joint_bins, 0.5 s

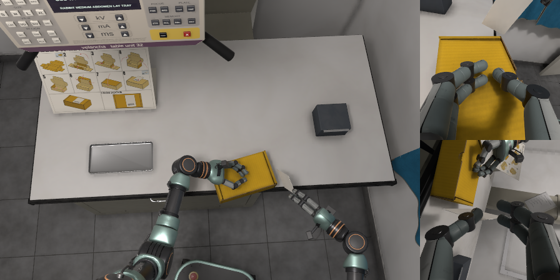R joints -11 26 98 102 -55 -94, 477 -178 971, 51 83 -23, -2 27 96, 19, tips 0 -19 146, 12 17 147, -12 18 146. L joints 14 -4 71 59 -76 8, 528 2 888, 17 -87 -46, -96 -25 11, 6, tips 0 12 145, 12 -11 147, -12 -10 146. Torso joints 811. Base. Camera 171 57 2234, 33 7 -94, 22 -98 1

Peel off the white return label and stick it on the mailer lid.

148 125 123 116 122 146 38 128 128 128 128 128 128 128 128 128 147 132 104 134 125 120 19 128 128 128 128 128 128 128 127 129 128 128 128 128
